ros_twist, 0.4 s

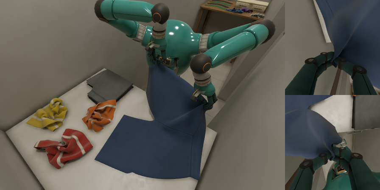R 382 -34 1080, -10 3 -99, -40 -92 1, 0, tips 0 -9 145, 12 5 145, -12 4 145. L 521 248 997, -3 43 -90, -57 -75 -33, 0, tips 0 11 145, 12 -2 146, -12 -3 146. Base. Camera 967 52 1490, -63 -17 -76, -29 96 2

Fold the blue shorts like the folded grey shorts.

right_twist: {linear: {x: 0.000, y: 0.000, z: 0.000}, angular: {x: 0.00, y: 0.00, z: 0.00}}
right_gripper: {position: 0.000}
right_thumb: {thumb_x: 0.000, thumb_y: 0.000, thumb_z: 0.000}
right_index: {index_x: 0.000, index_y: 0.000, index_z: 0.000}
right_middle: {middle_x: 0.000, middle_y: 0.000, middle_z: 0.000}
left_twist: {linear: {x: 0.000, y: 0.000, z: 0.000}, angular: {x: 0.00, y: 0.00, z: 0.00}}
left_gripper: {position: 0.000}
left_thumb: {thumb_x: 0.000, thumb_y: 0.000, thumb_z: 0.000}
left_index: {index_x: 0.000, index_y: 0.000, index_z: 0.000}
left_middle: {middle_x: 0.000, middle_y: 0.000, middle_z: 0.000}
cmd_vel: {linear: {x: 0.000, y: 0.000}, angular: {z: 0.000}}
